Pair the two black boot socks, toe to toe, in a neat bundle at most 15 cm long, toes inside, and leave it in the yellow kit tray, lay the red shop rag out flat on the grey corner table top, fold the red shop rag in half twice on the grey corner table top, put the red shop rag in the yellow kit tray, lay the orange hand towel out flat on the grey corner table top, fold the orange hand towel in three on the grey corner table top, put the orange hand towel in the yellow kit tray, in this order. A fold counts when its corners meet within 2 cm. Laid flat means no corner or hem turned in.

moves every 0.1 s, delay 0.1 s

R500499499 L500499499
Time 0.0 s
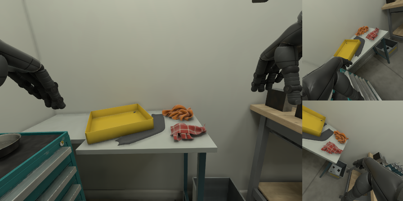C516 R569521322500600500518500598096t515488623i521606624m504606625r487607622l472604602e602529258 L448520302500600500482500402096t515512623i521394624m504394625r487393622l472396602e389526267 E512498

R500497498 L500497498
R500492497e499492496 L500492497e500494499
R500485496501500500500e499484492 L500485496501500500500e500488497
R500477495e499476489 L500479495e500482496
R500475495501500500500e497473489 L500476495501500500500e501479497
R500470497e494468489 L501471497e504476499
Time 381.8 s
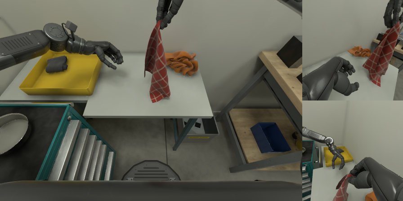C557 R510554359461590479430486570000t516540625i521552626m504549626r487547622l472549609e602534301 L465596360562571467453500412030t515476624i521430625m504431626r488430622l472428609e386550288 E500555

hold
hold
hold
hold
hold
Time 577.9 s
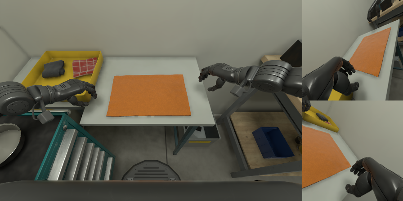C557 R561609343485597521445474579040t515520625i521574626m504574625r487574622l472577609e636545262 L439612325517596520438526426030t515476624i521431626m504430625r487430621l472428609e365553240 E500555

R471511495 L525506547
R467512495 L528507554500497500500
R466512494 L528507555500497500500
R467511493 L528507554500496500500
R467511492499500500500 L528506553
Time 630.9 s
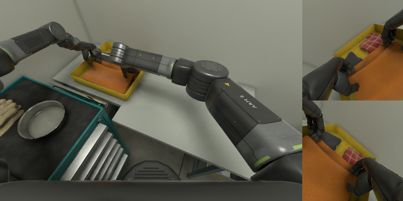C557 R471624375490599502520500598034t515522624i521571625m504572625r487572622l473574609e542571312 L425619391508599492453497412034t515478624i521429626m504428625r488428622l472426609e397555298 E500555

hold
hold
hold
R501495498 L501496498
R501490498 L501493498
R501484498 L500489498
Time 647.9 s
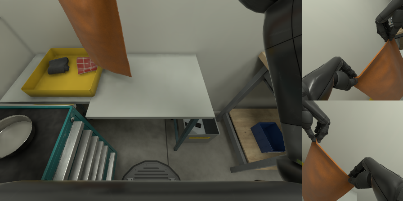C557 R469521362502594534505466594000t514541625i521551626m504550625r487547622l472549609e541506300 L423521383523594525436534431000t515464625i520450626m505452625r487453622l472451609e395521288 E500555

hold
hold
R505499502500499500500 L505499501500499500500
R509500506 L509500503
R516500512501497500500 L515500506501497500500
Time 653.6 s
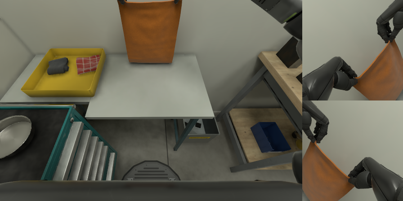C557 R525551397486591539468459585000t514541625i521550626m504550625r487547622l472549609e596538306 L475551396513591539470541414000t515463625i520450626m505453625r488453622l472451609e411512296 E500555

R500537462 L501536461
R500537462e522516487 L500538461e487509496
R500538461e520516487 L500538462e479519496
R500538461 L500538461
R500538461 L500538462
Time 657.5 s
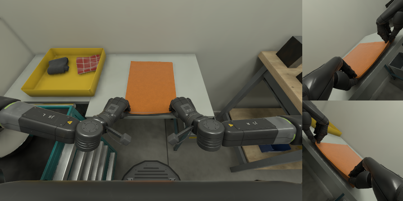C557 R526626321486592537468460586000t514541625i521550626m504550625r487547622l472549609e620582281 L476626320513592538470540414000t515463625i520450626m505453625r488453622l472451609e387566289 E500555

R501464533497500499500 L501462533498500501500e499463504
R500461534497499499500 L501459535497500501500
R500458535497499499500 L501457536497500501500
R500457535497500499500e497469514 L501455537497500501500
R501455536498500499500e493468514 L501453538497500501500
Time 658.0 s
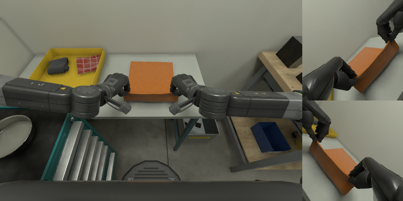C557 R526609336487594533467465587000t514541625i521551626m504550625r487547622l472549609e619569287 L476608336512593534469536412000t515463625i520450626m505453625r488453622l472451609e387550290 E500555

R500455537498500499500e494468513 L501453538497500501500
R501456538497500499500 L501455538497500501500
R500459539 L501458540e511470503
R501462542498500499500 L500460544498500501500e514473505
R500464544498500499500 L500463546e518477508
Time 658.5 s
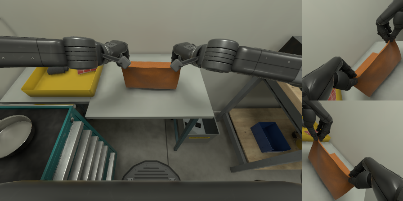C557 R526588356489595528467469589000t514542625i521551626m504550625r487547622l472549609e614553295 L477586357510595529468531410000t515463625i520450626m505453625r488453622l472451609e392531291 E500555

R501466546 L500465547498500500500e520481510
R501470546499500500500 L500469548499500500500e522485512
R501476546499500500500 L500474548499500500500
R501485545 L500485547
R500493545 L500494547
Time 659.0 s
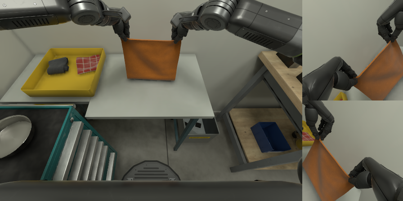C557 R526575376490596525466473590000t514542625i521551626m504550625r487547622l472549609e607547301 L476572377509596526468527409000t515463625i520450626m505453625r488453622l472451609e400525296 E500555

R500502545 L500503546
R500507544e474503515 L500507546e528512520
R500514542502500500500e475506514 L499513543502500500500e527515519
R500519538503500500500 L499520540e527519518
R500527534503501500500 L499527535503499500500
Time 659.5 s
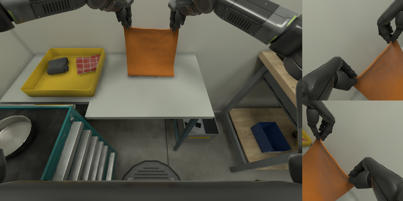C557 R526575397490596525466473590000t514542625i521551626m504550625r487547622l472549609e595547307 L476573399510596526468528409000t515463625i520450626m505453625r488453622l472451609e412529304 E500555

R501531531503501501500 L500532531503499499500
R501536525503500501500 L499536524503500499500
R500538519503500501500 L499538518503500499500
R500539514503500501500 L500537513503500499500
R500537511503500501500 L500535509503500499500
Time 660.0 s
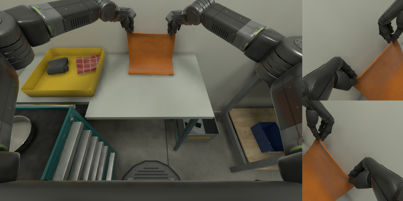C557 R526593412488595529467469589000t514542625i521551626m504550625r487547622l472549609e584558312 L476591414511595530468531411000t515463625i520450626m505453625r488453622l472451609e423544311 E500555

R501529508 L500528506
R500520504502500500500 L500519503502500500500
R500509501 L500509501
Le504500501
L500499498
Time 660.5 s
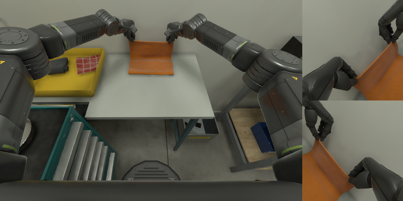C557 R526604416488594532467466588000t514542625i521551626m504550625r487547622l472549609e582563312 L476601417511594532468534412000t515463625i520450626m505453625r488453622l472451609e425550312 E500555

hold
hold
hold
hold
R500498498 L500499497
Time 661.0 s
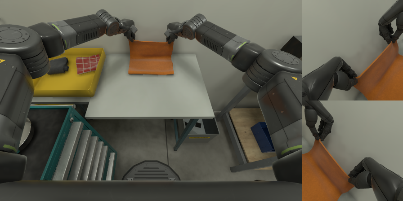C557 R526603416488594532467466588000t514542625i521551626m504550625r487547622l472549609e582563312 L476601418511594532468534412000t515463625i520450626m505453625r488453622l472451609e425549313 E500555

hold
L500498497
hold
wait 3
R500493494e503495500 L500493495
R500486490499500500500e507490499 L500485492499500500500
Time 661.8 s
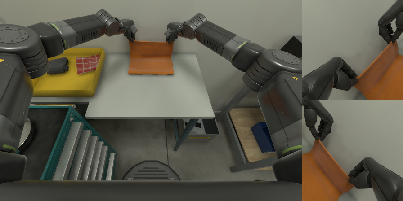C557 R526603416488594532467466588000t514542625i521551626m504550625r487547622l472549609e582563312 L476601417511594532468534412000t515463625i520450626m505453625r488453622l472451609e425549312 E500555

R500474483 L500472487
R499467477498500499500 L500464482498500501500
R500463471498500499500 L500460475498500501500
R500464467498500499500 L500461469498500501500
R500470461498500499500 L500468461498500500500e476472485
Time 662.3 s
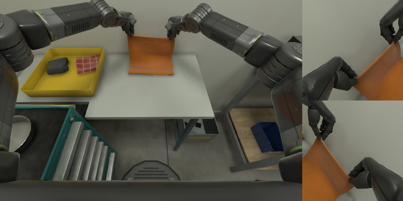C557 R526592408489595530467468589000t514542625i521551626m504550625r487547622l472549609e589557310 L476589411511595530468532411000t515463625i520450626m505453625r487453622l472451609e419540310 E500555

R499476456e526486487 L500474454498500500500
R500482451498500500500 L500480449
R500484450 L500483447
R500491450 L500491446499500501500
R500498451 L500498446
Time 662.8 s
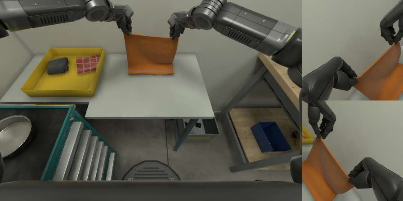C557 R526581388489595528467470589000t514542625i521551626m504550625r487547622l472549609e602551304 L476577390510595529468531410000t515463625i520450626m505453625r488453622l472451609e406529301 E500555

R500508451e520502485 L501508447499500500500e477499483
R500514452 L500515448e479504485
R500517454500499500500 L500519450e481507487
R500516458 L500518455500500500500e484510490
R500511470 L500512468e489507493
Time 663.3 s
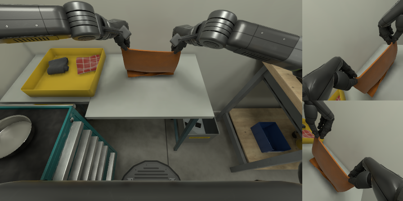C557 R527585363489595529467469589000t514542625i521551626m504550625r487547622l472549609e614554295 L477581364510595529468530410000t515463625i520450626m505453625r488453622l472451609e393530292 E500555

R500504484 L500505483e496503497
R499495503 L500495503e502495500
R499486518499500499500 L500486519498500500500
R500478530498500499500 L501476532
R500474535 L500472538498500501500
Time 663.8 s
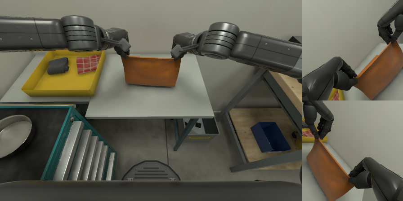C557 R527586361489595528466470589000t514542625i521551626m504550625r487547622l472549609e614553296 L477582361510595528468530410000t515463625i520450626m505453625r488453622l472451609e393530292 E500555

R500475538499500500500 L500473541
R500478539499500500500 L500476542499500501500
R500486541 L500485544e523496515
R500493543 L500493546e525501517
R500501544 L499501548e526507519
